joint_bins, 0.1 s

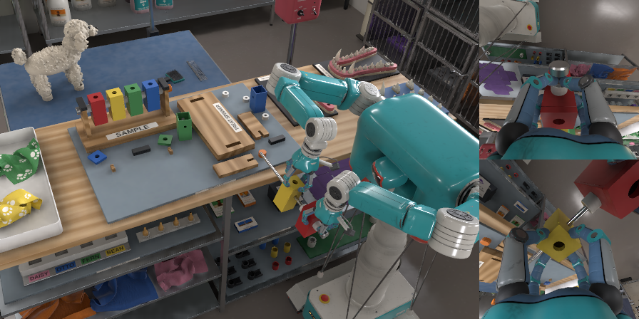R joints 104 44 -70 106 -83 96 -101, 430 -91 188, 20 -6 -98, 97 10 20, 43, tips 0 -28 122, 28 0 123, 0 28 122, -29 0 122. L joints 113 46 -94 104 -64 64 124, 426 55 136, 2 -20 -98, 64 76 -14, 37, tips 0 10 121, 11 0 123, 0 -40 123, -39 0 123. Torso joints 392. Base. Camera 1106 728 1256, -36 -63 -69, -89 45 6

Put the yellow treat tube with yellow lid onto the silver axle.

129 127 127 127 128 130 127 56 128 128 128 128 128 128 128 128 128 128 128 128 126 129 128 129 128 126 127 44 128 128 128 128 128 128 128 129 128 128 128 128 128 128 128 128
